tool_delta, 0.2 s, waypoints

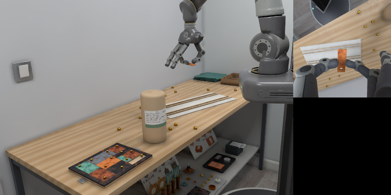R 210 245 1412, -1 100 3, -93 0 -37, 17, tips 0 -22 158, 30 114 166, 0 18 161, -30 114 165. Base. Camera 510, -2 28 96, 100 5 0

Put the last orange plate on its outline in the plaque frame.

R541549499499501514485t500502499i500500500m500498498r500500500 B500500500
